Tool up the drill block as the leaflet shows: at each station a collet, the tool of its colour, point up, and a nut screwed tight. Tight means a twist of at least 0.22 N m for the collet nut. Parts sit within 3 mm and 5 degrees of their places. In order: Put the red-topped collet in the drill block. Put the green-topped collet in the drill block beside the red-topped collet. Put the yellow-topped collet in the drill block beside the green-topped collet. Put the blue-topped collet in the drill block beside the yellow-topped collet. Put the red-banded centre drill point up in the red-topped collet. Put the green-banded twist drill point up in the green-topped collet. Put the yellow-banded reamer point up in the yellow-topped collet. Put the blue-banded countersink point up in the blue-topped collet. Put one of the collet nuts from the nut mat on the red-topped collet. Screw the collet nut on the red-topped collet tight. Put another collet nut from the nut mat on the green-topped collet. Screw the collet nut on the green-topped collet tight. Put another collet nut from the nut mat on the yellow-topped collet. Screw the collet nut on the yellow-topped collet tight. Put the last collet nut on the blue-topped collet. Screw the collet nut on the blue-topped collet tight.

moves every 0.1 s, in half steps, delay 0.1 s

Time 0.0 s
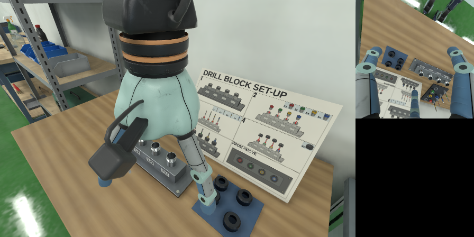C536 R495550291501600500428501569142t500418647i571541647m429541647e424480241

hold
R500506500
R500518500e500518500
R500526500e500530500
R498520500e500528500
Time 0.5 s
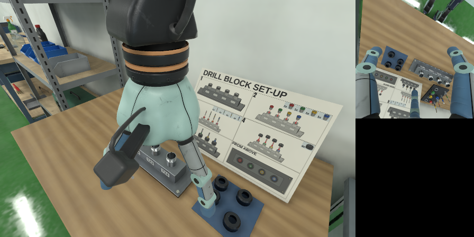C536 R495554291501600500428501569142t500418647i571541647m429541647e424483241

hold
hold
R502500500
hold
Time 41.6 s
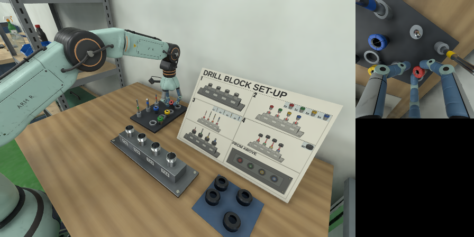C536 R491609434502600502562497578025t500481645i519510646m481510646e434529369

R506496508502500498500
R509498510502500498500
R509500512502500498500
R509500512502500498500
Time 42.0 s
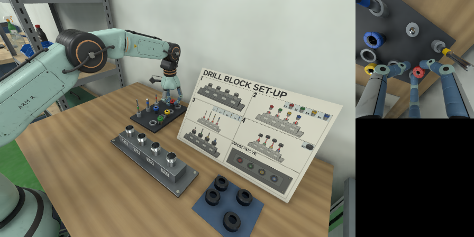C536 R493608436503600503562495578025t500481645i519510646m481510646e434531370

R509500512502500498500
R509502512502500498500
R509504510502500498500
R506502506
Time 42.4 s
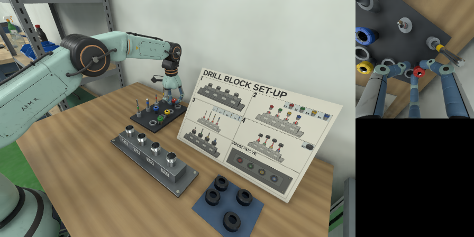C536 R495608439505600504562494578025t500481645i519509646m481510645e435534371

R502500502502500500500
hold
hold
hold
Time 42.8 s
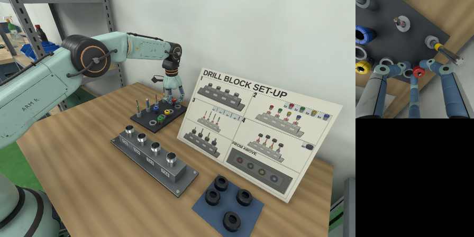C536 R495608439505600505562493578025t500481645i519509646m481510645e435534371

Rt500498500i499501499m501501500
Rt500494501i502503500m497503501
Rt500492501i505505501m495504501
Rt500493501m495504501
hold
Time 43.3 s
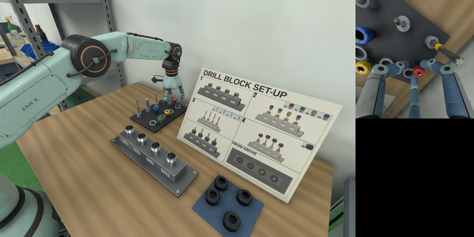C536 R495608439505600505562493578034t500475646i522512646m478512646e435534371

hold
hold
R504500504
R506500508
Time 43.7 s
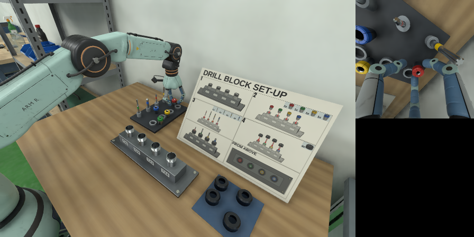C536 R495608439505600505562493578040t500472647i524514647m476514647e436535371

R506500508
R506500506
R504500504
hold
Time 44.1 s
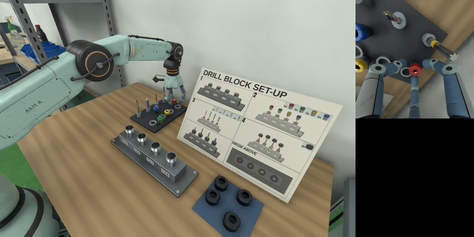C536 R497608440505600505562493578040t500472647i524514647m476514647e436538372

hold
Rt500501500i499499500m501500500
Rt500504499i495497498m505497498
Rt500505500i496497500m504498500
Ri498499500m502499500
Rt500504499i495497499m505497499
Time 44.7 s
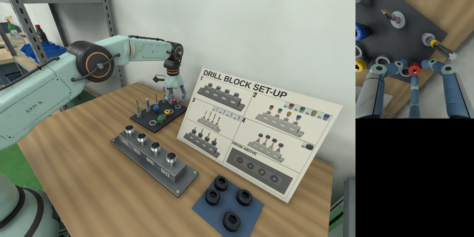C536 R497608441505600505562493578032t500476646i521512646m479512646e436538372

Rt500504500i497498500m503498500
Rt500504500i496498500m503498500
Rt500503501i497499501m502499501
Rt500498500i497498500m503498500
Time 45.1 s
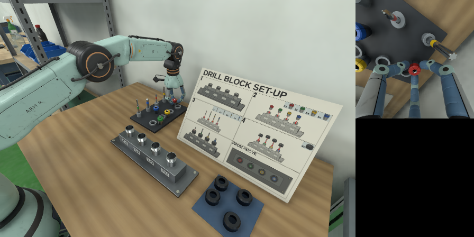C536 R497608440505600505562493578024t500480647i517510646m482510646e436538372

R500500500t500501500i499499500m501500500
Rt500507497i493496496m506497497
Rt500512495i487493493m511493494
Rt500514494i484491491m515491492
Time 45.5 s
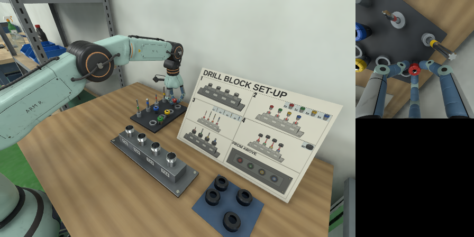C536 R497608440505600505562493578021t500481646i516510646m484509646e436538372

Rt500508497i490493495m510495495
hold
hold
R500486498
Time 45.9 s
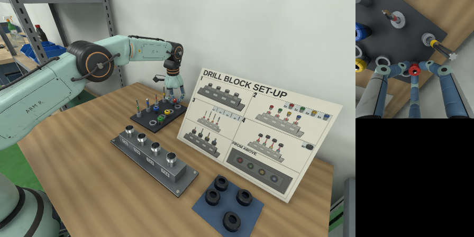C536 R497608440505600505562493578020t500481646i516509646m485509645e436538372

R498472494
R487464477
R474464455
R460466434t500509496i489494494
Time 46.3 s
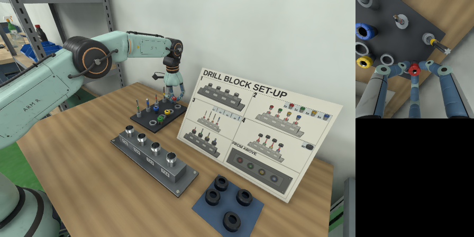C536 R495603437505600505562493578020t500481646i516509646m485509645e433527368

R452472418t500511495i487493493m511494494
R449474413498498502500t500512494i486492492m513493493
R451474412i485491492
R451474412m514492493
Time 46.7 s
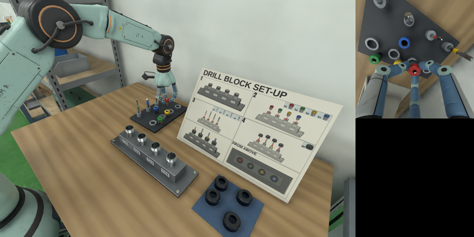C536 R485597420505600506562493578020t500482646i515509646m485509645e424506355

R451474414
R449474413
R449474415
R451474414496500502500
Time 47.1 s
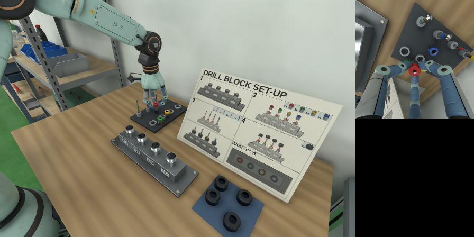C536 R474592401505600506562493578020t500482646i515509646m485509646e413492341

R451474414
R451474414
R452476416
R458480424
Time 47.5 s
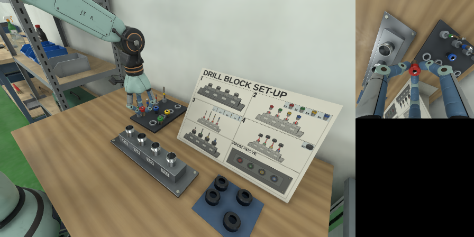C536 R463586383504600505561494579020t500482646i515509646m485509646e400484328

R465484438
R478500459
R487514477498500502500
R495514490
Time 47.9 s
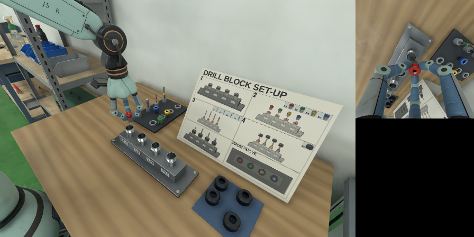C536 R457585371504600504561494579020t500482646i515509646m485509646e393481322

R500508498
hold
hold
hold
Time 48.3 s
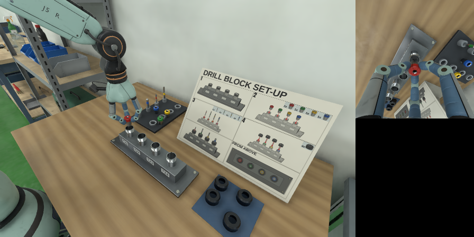C536 R456587370503600504561495579020t500482646i515509646m485509646e394481323

R500506502
R498512502
R498518502
R498520500
R498522500
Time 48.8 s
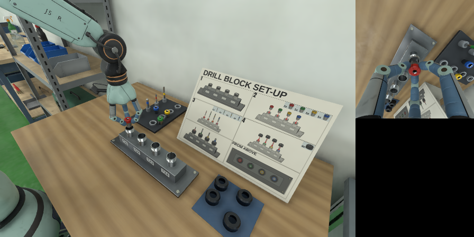C536 R456590371503600504561495579020t500482646i515509646m485509646e395482324

R500520500
R500516500m514493492
R500512500
hold
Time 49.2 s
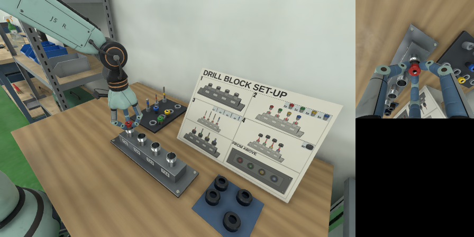C536 R456594371503600504561495579020t500482646i515509646m485509645e397482325

R500504500t500509496i489493494m511494494
R500504500t500503499i496498499m504498499
Rt500499500i501501500m499500500
Rt500497500i502502500m497501500
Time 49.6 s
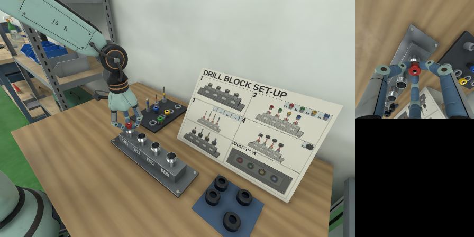C536 R456595371503600504561495579021t500481646i516510646m485510646e397482326

R500500500t500495500i504502500m496502500
Rt500494500i505503500m494503500
Ri504502500
R500498500i503501500
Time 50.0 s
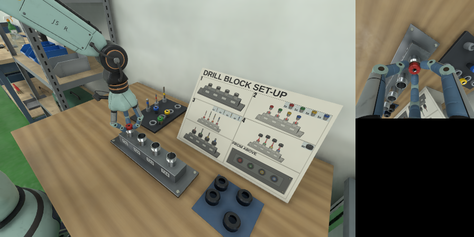C536 R456595371503600504561495579032t500475646i520512646m480512646e397482325

R500484500
R504470504
R517466519
R532472538498500502500
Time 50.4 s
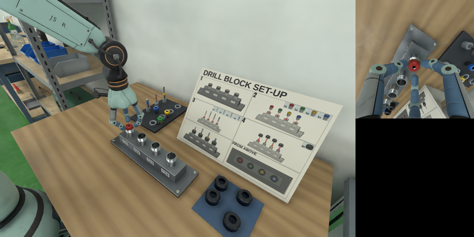C536 R457591371503600504561495579036t500474646i522513646m478513646e397482325

R551490559496500502500
R564510575496500502500
R570522580498500502500
R570526580498500502500
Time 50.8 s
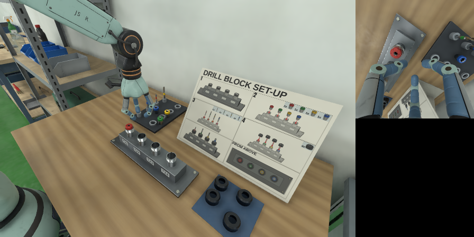C536 R468590385501600501562498579036t500474646i522513646m478513646e410489336

R564532575
R551538561500500500500
R532540538500500500500
R515538517
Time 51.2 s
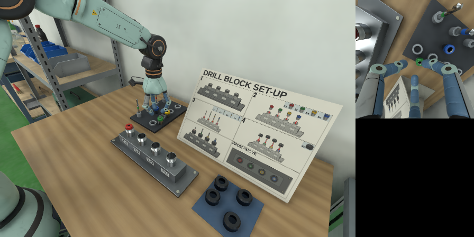C536 R480597399500600499562501579036t500474646i522513646m478513646e422500348

R506526506
R502514500
R500504500
hold
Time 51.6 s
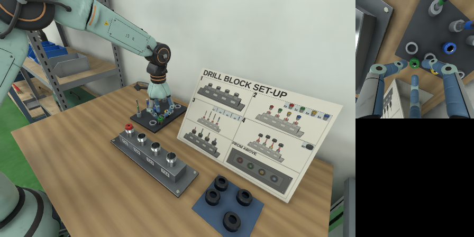C536 R482602400500600500562500579036t500474646i522513646m478513646e423501349

hold
hold
R500506500
R502514498
R502522498
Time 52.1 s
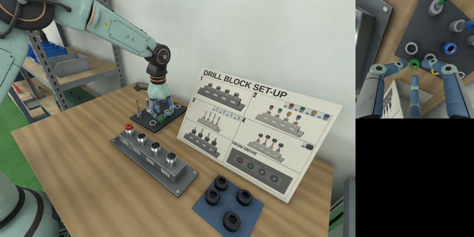C536 R482603400500600500561500579036t500474646i522513646m478513646e423502349

R500524498
R500522500
R500518500t500505500i496498500m504498500
R500512500t500510500m508495500
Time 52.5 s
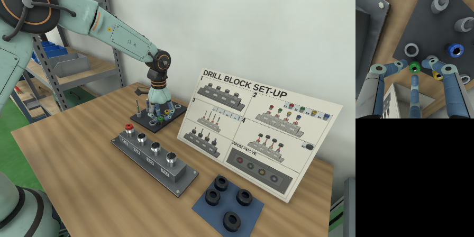C536 R482608400500600500562500579034t500475646i522513647m478513646e425503350

Rt500504500i496498500
R500502500t500504500i496497500m503498500
Rt500498500i496497500m499500500
R500500500t500501500i499500500m501500500
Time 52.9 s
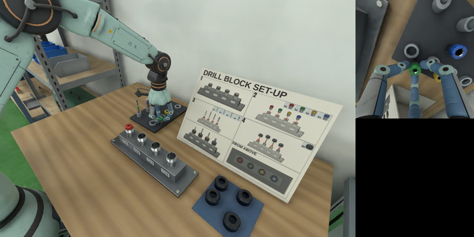C536 R482608400500600500562500579024t500480647i518510647m483509646e425503350

Rt500505498i495497497m507496497
R500498500t500507497i493496496m509495496
R500486500i492495496
R498472494t500507497i491495496m509495496
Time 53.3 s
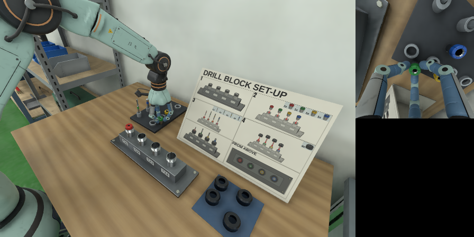C536 R482607400500600500562500579021t500481646i517510646m485509646e425503350

R493462476t500508497i489494495m510494495
R488458457t500509496i488493494m511494494
R481456437t500510495i487492493m512493493
R476456423t500511495i485492492m514492492
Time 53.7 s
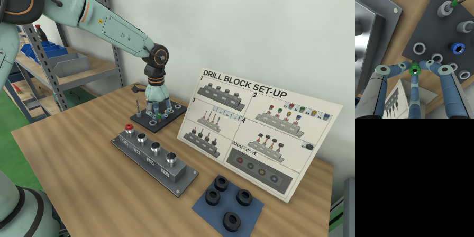C536 R479599392500600500561500579020t500481646i517509646m485509646e419496343

R473456415i485491491
R473458415t500512495
R475460415
R476460417
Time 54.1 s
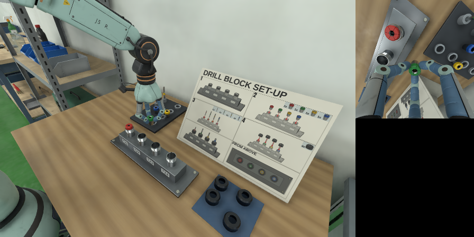C536 R474590373501600501562499579020t500481646i517509646m485509645e409487332

R478466427
R483474441
R490494462i485492492m514491492
R493510480
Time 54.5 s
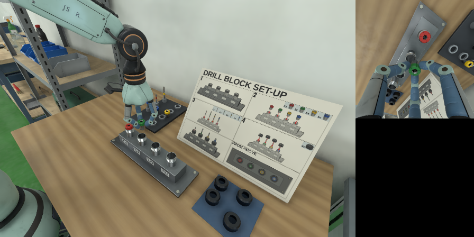C536 R470585361500600500561499579020t500481646i517509646m485509645e401483325

R498514492
R500508498
hold
hold
